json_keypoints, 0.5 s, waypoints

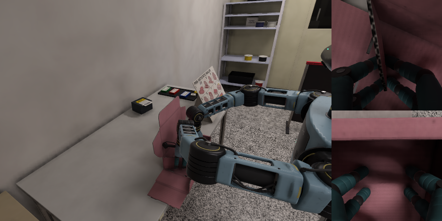R 530 -37 837, 1 0 -100, -99 -11 -1, 51, tips 19 -33 131, 19 34 130, -19 35 130, -19 -34 131. L 539 95 839, 11 5 -99, 47 -88 1, 0, tips 19 4 128, 19 -12 129, -19 -6 129, -19 6 129. Base. Camera 201 662 1501, 51 -72 -48, -83 -56 -5
{"right": {"points": [529.5, -37.1, 956.7, 565.7, -33.0, 836.9, 494.6, -40.8, 836.5], "thumb": [18.7, -33.2, 130.6], "index": [18.6, 34.4, 130.2], "middle": [-18.6, 34.6, 130.3], "ring": [-18.6, -33.7, 130.6]}, "left": {"points": [525.8, 88.9, 957.6, 544.1, 85.8, 838.6, 534.7, 103.5, 838.4], "thumb": [18.9, 4.0, 128.4], "index": [18.6, -12.2, 128.9], "middle": [-18.6, -5.6, 128.9], "ring": [-18.6, 6.3, 129.1]}, "base": [0.0, 0.0, 0.000]}

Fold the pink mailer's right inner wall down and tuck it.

{"right": {"points": [531.5, -36.3, 944.7, 568.0, -31.8, 824.8, 495.7, -39.9, 824.6], "thumb": [18.8, -34.9, 131.5], "index": [18.6, 34.3, 130.8], "middle": [-18.6, 33.4, 131.4], "ring": [-18.6, -34.4, 130.9]}, "left": {"points": [526.0, 112.9, 1013.0, 550.4, 97.6, 894.1, 522.8, 136.0, 892.9], "thumb": [18.9, 17.6, 130.4], "index": [18.6, -26.9, 130.5], "middle": [-18.6, -18.5, 130.6], "ring": [-18.6, 19.1, 130.8]}, "base": [0.2, 0.0, 0.000]}
